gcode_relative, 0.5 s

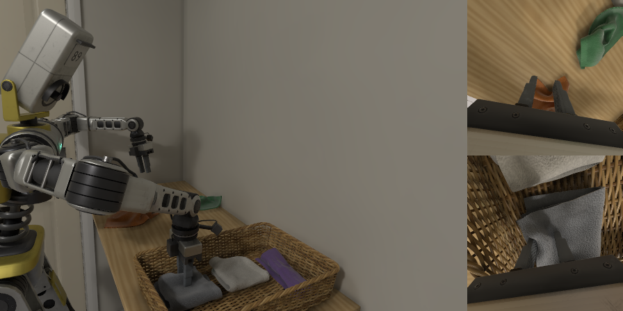R 398 -306 38, 0 3 -100, 9 -100 -3, 34. L 414 361 163, 17 -10 -98, 51 -84 18, 30. Base. Camera 181 -1028 532, 43 88 -21, 90 -43 4

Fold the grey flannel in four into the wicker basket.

T1 G91 G1 X-0.4 Y6.7 Z-0.6 A2.2 B0.1 C0.3 S45.7
